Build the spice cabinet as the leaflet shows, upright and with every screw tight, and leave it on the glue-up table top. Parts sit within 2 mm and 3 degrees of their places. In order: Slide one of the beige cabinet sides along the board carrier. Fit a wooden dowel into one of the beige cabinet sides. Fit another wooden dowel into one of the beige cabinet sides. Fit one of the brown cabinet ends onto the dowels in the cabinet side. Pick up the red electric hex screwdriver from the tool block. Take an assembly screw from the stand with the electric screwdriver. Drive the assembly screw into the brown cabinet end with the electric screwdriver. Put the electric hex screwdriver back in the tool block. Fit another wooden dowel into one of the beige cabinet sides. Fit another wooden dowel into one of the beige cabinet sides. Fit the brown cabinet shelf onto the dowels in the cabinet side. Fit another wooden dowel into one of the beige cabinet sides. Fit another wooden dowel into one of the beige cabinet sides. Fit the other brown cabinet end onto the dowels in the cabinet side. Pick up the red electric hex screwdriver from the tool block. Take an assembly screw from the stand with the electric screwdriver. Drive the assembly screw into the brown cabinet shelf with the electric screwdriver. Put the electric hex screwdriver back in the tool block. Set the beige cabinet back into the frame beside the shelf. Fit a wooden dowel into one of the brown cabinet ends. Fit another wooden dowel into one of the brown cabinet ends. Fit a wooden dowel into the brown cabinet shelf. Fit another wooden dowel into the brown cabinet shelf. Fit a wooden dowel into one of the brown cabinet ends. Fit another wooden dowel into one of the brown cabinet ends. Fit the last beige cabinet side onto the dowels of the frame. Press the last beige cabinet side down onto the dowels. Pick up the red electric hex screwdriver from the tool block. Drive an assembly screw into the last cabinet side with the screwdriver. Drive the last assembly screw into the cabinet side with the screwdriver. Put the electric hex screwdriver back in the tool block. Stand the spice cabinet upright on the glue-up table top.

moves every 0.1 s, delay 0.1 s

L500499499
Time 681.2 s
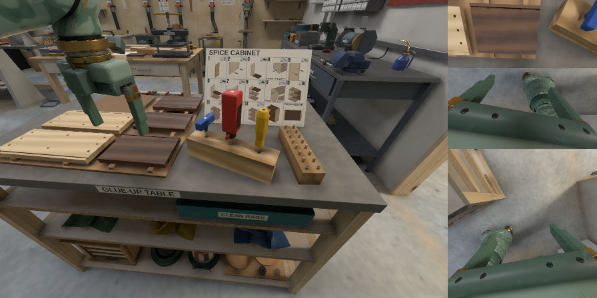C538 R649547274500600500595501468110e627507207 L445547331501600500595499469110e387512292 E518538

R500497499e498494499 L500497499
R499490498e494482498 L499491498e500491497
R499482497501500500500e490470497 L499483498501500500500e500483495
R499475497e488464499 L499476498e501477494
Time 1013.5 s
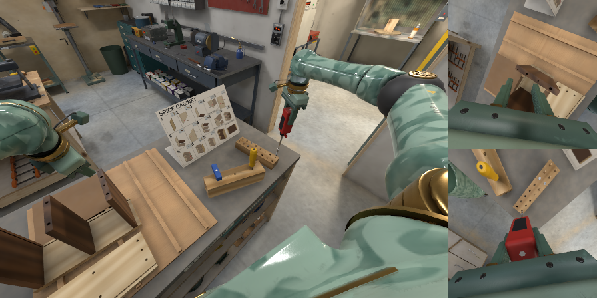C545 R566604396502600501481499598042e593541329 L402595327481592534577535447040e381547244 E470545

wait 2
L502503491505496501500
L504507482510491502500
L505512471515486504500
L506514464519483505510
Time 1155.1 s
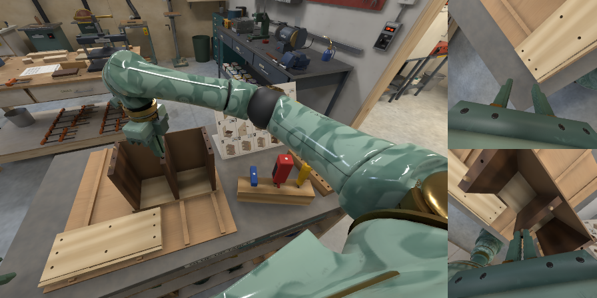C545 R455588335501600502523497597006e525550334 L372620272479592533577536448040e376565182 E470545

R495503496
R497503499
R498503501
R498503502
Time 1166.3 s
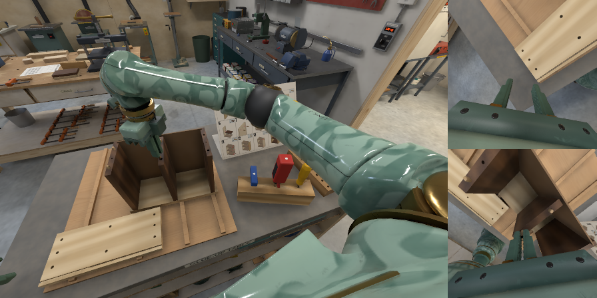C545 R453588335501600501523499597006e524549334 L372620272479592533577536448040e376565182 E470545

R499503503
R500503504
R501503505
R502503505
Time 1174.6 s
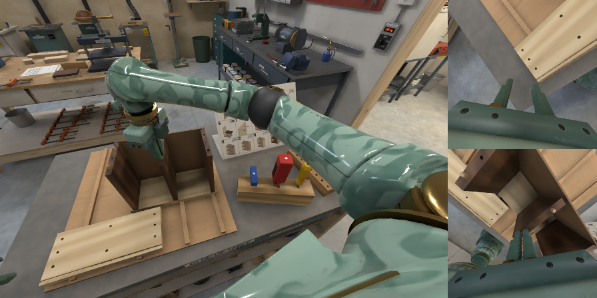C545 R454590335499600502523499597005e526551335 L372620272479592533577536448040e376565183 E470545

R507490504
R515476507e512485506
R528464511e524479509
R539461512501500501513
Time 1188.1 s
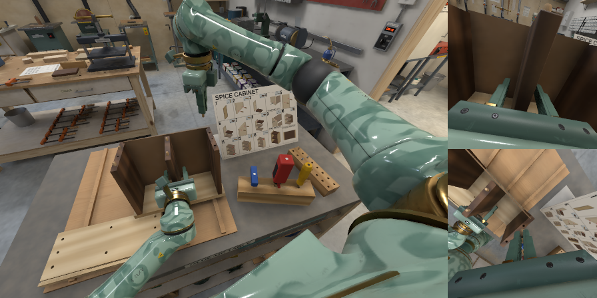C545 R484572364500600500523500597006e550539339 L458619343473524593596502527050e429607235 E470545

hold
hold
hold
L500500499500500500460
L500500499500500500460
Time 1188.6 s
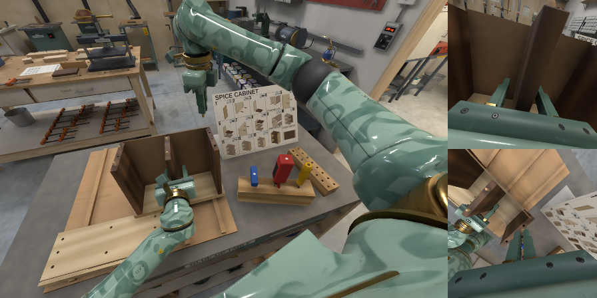C545 R484572364500600500523500597006e550539340 L458619344473524593596502527050e429607235 E470545

L500500499500500500465
hold
hold
hold
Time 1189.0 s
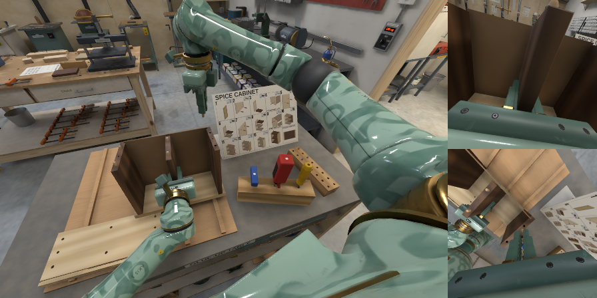C545 R484572364500600500523500597006e550539340 L458619344473524593596502527016e429607235 E470545

hold
hold
hold
L501500500
L502500500
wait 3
L502497500
L502494500
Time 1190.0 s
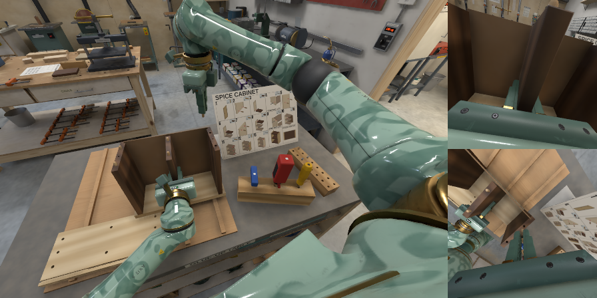C545 R484572364500600500523500597006e550539340 L458619344473523593596502527016e429607235 E470545

L500489501501500500500
R501499499 L498484502503500501500
L493483506508499502500
L489487508510498502500
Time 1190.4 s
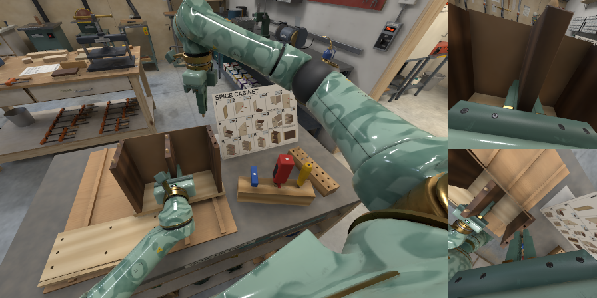C545 R484572364500600500523500597006e550539339 L457615345473521594596502528016e428607236 E470545

L490489507509498502500
L493490504506499502500
L497493501504500502500
hold
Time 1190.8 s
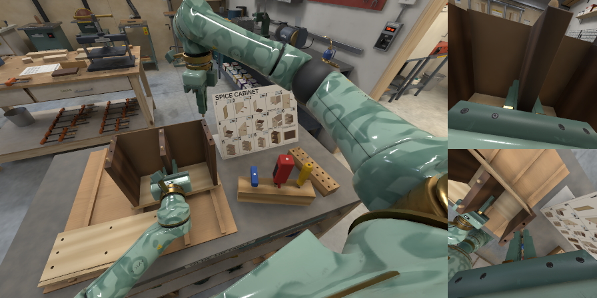C545 R484572364500600500523500597006e550539339 L454614348471513595596501529016e428606237 E470545

hold
hold
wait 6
R501499497
hold
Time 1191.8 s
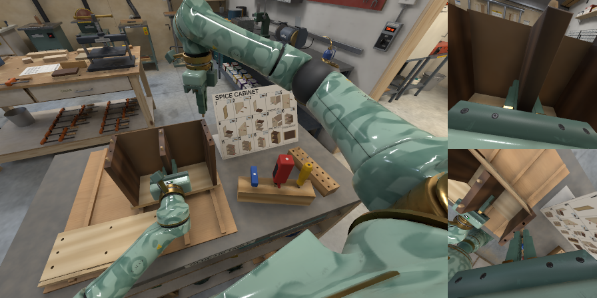C545 R484572363500600500523500597006e550539339 L453614348471513595596502529016e428606237 E470545

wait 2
L500497498
L500499498
L500501498e498499501
L500502498e498499501
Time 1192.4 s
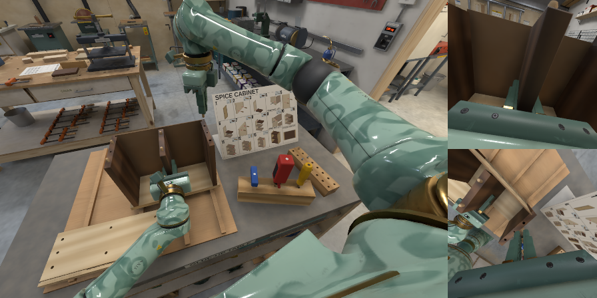C545 R485572363500600500523500597006e550539339 L453614348471513595596501529016e428606236 E470545

L500502498503500501500e499500499
L500502497e500501498
L500502497e500501498
L500502497e500501499
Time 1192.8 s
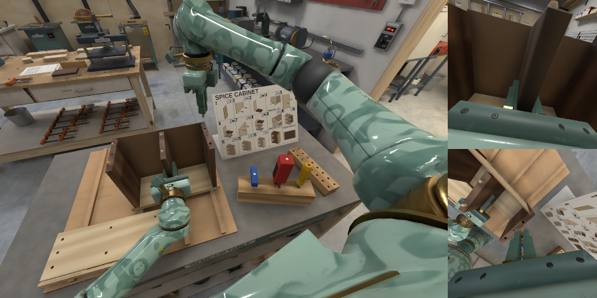C545 R485572363500600500523500597006e550539339 L453617347471511595596502529016e427606236 E470545

L500501498
L500501498
L500501498
L501502498
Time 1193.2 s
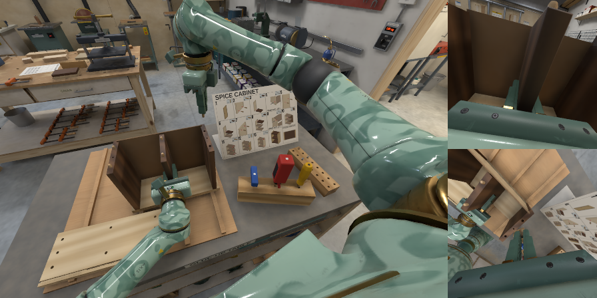C545 R485572363500600500523500597006e550539339 L453619347471511595596502529016e427606236 E470545

L501502499
L501502499
L501497498
hold
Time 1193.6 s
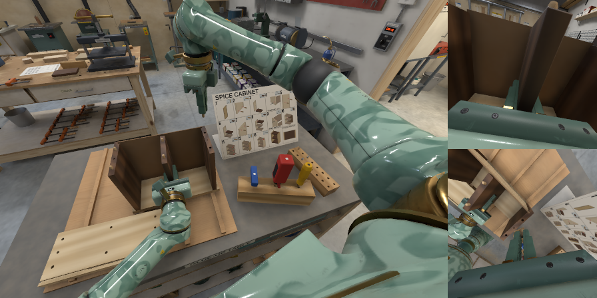C545 R485572363500600500523500597006e550539340 L453620347471510595596502529016e428607236 E470545

L500497499
hold
hold
hold
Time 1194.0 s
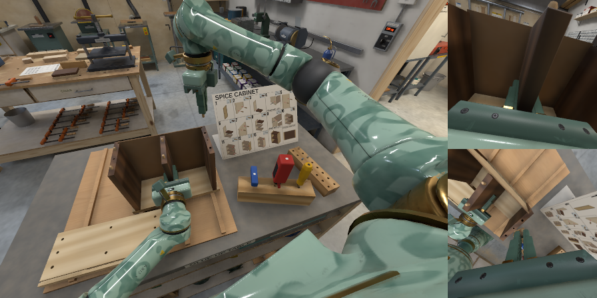C545 R485572363500600500523500597006e550539339 L453620347471511595596502529016e428607236 E470545

L500499499
L500501499
hold
hold
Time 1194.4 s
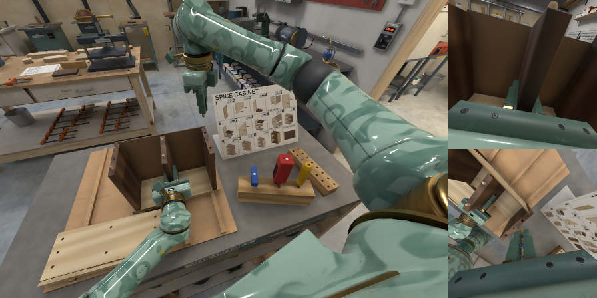C545 R485572363500600500523500597006e550539340 L453620347471510595596502529016e428607236 E470545

hold
hold
L500498499500500500500
hold
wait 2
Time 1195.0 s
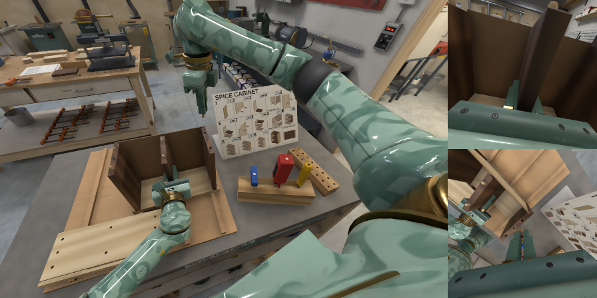C545 R485572363500600500523500597006e550539339 L453620347471510595596502529016e428607236 E470545

L500497499
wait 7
L500499499500500500529
hold
hold
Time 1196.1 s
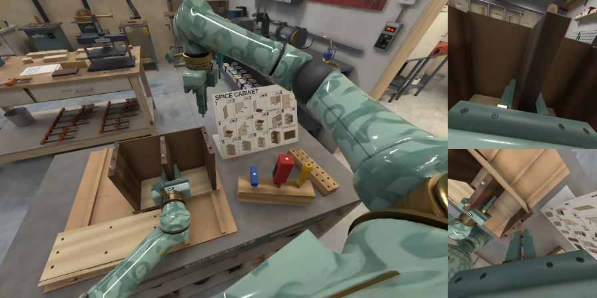C545 R485572363500600500523500597006e550539340 L453620347471510595596502529045e428607236 E470545

hold
R500502500 L501501498
R501519502 L503502492501500500500
R501538504 L505502484
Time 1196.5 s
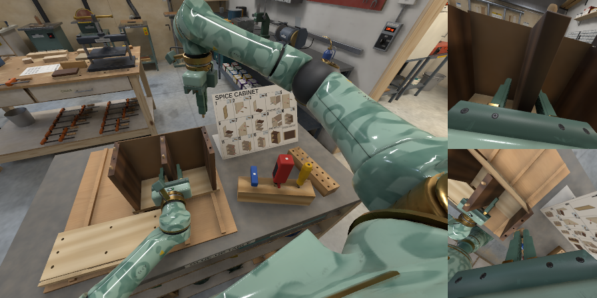C545 R484573364500600500523500597006e550539339 L453620346471510595596502529045e428607236 E470545

R501532504501501500500 L508500474
R501513502 L509497465499499500500
L506496460498499501500e493508472
L499495459495500502500
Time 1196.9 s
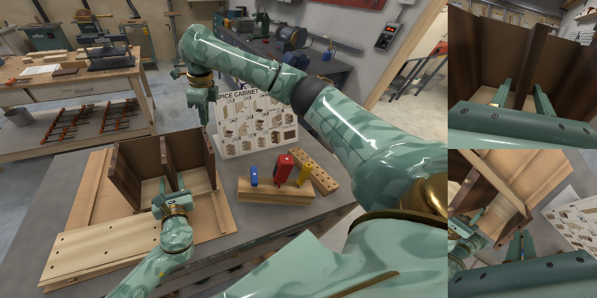C545 R485583365500600501524499597006e551547339 L456620332471511595596502529045e426611225 E470545

L480496466489502505500
L460497474483503508500e460490477
L450497478479504510500e453482483
L448497478478505510500e452477486
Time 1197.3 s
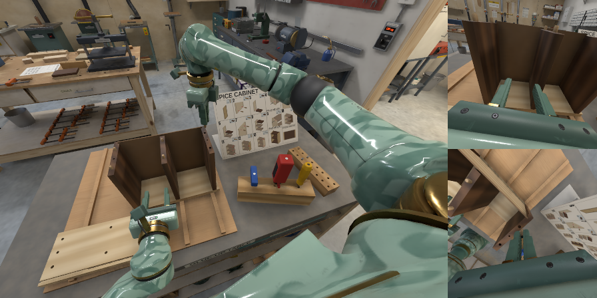C545 R485583365500600501524499597006e551547339 L443618320472529592596518523045e412607215 E470545

L448497478476506510500e453471488
L448496479474506511500e455467492
L451495482472508511500e458463498
L457495485472510510500e463462504
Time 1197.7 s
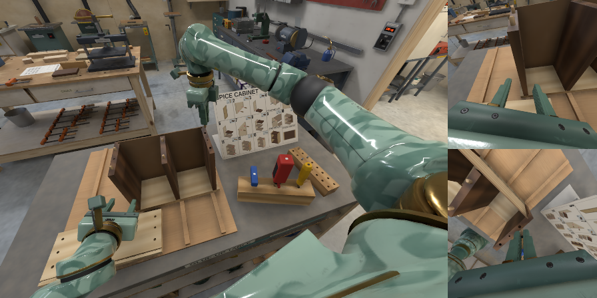C545 R485583365500600501524499597006e551547339 L422617311474556578593537504045e393594211 E470545

L463494487471512509500
L470494490470514508500
L476493493470515507500
L480492496471515506500
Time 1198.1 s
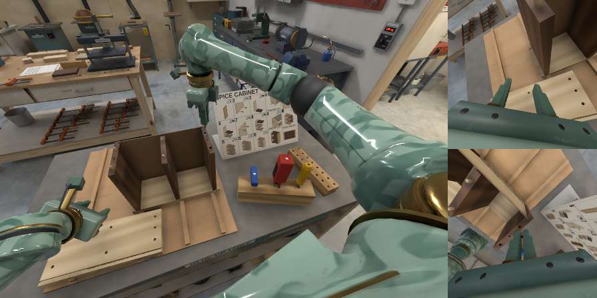C545 R485583365500600501524499597006e551547339 L408614307479582553585542469045e382580217 E470545

L485493498477512505500
L489494498483509504500
L494497498490505502500
hold
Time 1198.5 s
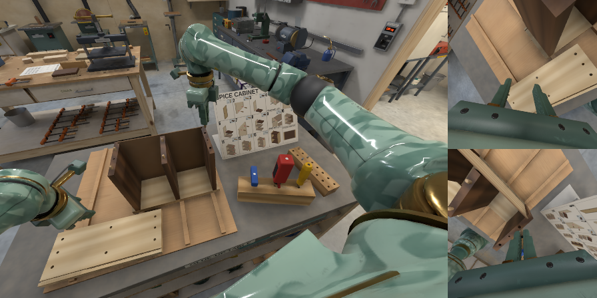C545 R485583365500600501524499597006e551547339 L403612306480592533577536447045e381573225 E470545

L500499500
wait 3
R500500500
hold
R500500500
hold
hold
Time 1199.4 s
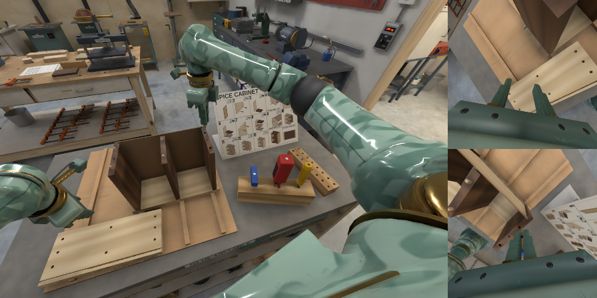C545 R485583365500600501524499597006e551547339 L403612306480592533577535447045e381572225 E470545

R500499500
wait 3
R500501499
R500503498
R500505497
R500505498
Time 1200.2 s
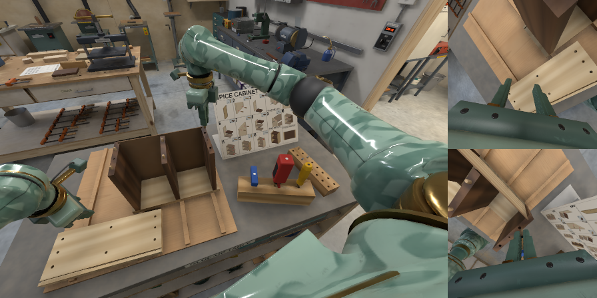C545 R485585365500600501524499597006e551548339 L403612306480592533577535447045e381572225 E470545

R500505498
R500505497
R500505497
R500505498
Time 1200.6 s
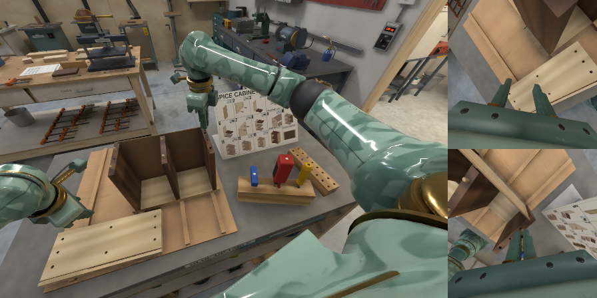C545 R484587364500600501524499597006e551549339 L403612306480592533577535447045e381572225 E470545

R500505499500499499500
R501505499
R501505499500500500500
R500506500
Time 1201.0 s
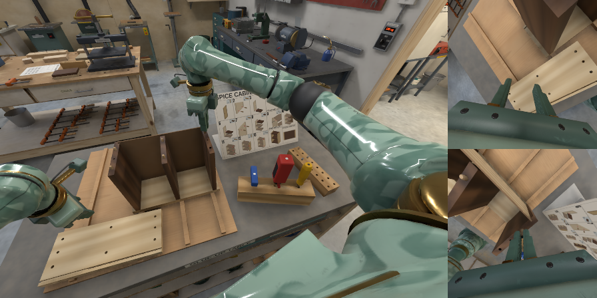C545 R484589364501600501523499597006e551550339 L403612306480592533577535447045e381572226 E470545

R500507500
R501508500
R501509500
hold
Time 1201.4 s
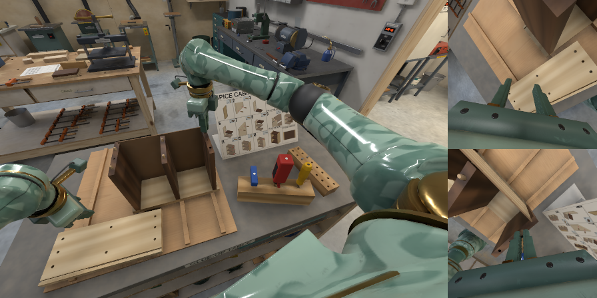C545 R484590364500600501523499597006e551551339 L403612306480592533577535447045e381572226 E470545

hold
R500500501
hold
hold
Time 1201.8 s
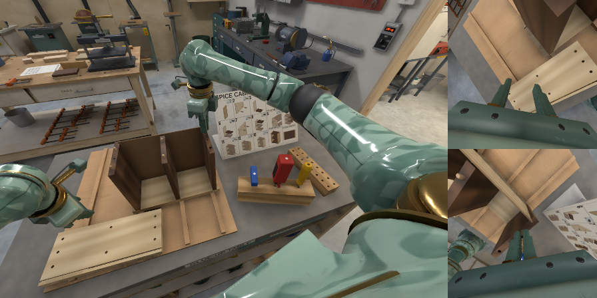C545 R484590364501600500523499597006e551551339 L403612306480592533577535447045e381572225 E470545

hold
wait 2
R501499500500500500512
hold
hold
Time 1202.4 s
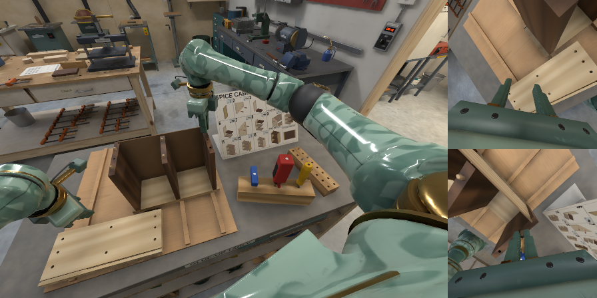C545 R484590364501600500523499597018e551551339 L403612306480592533577535447045e381572225 E470545

R500500499
R500496499
R500487499
R500483500
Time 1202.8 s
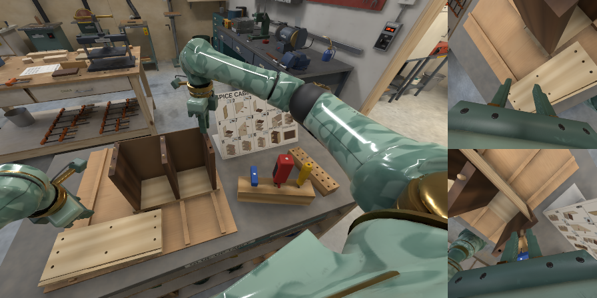C545 R484588364501600500523499597018e551550339 L403612306480592533577535447045e381572225 E470545

hold
R500497499
hold
R500500500500500500482
hold
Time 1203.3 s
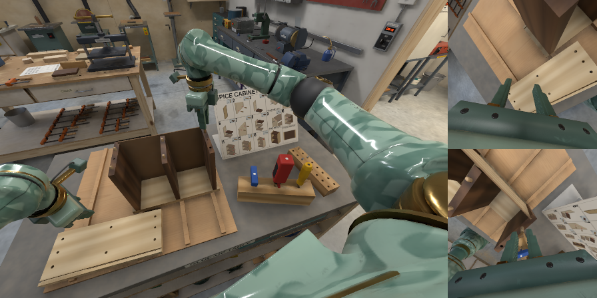C545 R484585364501600500523499597018e551548339 L403612306480592533577535447045e381572225 E470545

hold
R501499499
R501500499
R500503500
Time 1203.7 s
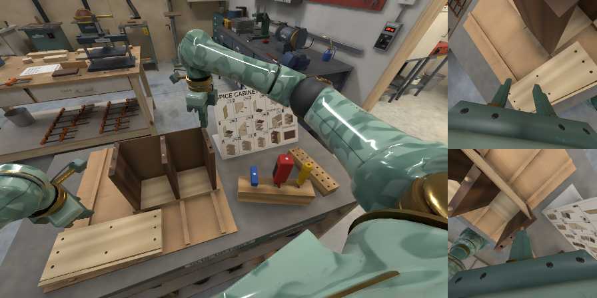C545 R484585364501600500523499597000e551548339 L403612306480592533577535447045e381572225 E470545

R500506500
R500508499
R501510499
R501512499
